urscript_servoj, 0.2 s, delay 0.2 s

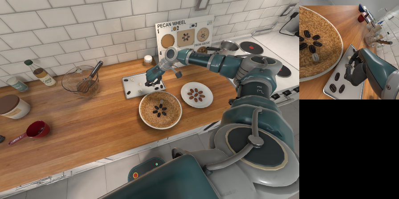R joints 65 63 -82 90 114 -56 -78, 515 -234 63, 13 0 -99, 3 100 0, 4, tips 18 33 106, 18 60 107, 7 44 65, -10 42 58, -22 41 52. Torso joints 820. Base. Head -24 58. Camera 116 -34 617, 48 -21 -85, -41 -91 0
servoj([1.1364, 1.1041, -1.4291, 1.5716, 1.9883, -0.9697, -1.3671])
rq_move(243)
set_thumb([0.018, 0.033, 0.106])
set_index([0.018, 0.060, 0.107])
set_middle([0.007, 0.044, 0.065])
set_ring([-0.010, 0.042, 0.058])
set_little([-0.022, 0.041, 0.052])
set_torso([0.820])
set_base([0.000, 0.000, 0.0000])
set_head([-0.4255, 1.0163])

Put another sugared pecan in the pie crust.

servoj([1.0664, 1.1710, -1.4721, 1.8292, 1.9636, -0.9530, -1.6485])
rq_move(253)
set_thumb([0.018, 0.034, 0.105])
set_index([0.019, 0.056, 0.106])
set_middle([0.007, 0.045, 0.065])
set_ring([-0.011, 0.042, 0.058])
set_little([-0.021, 0.040, 0.053])
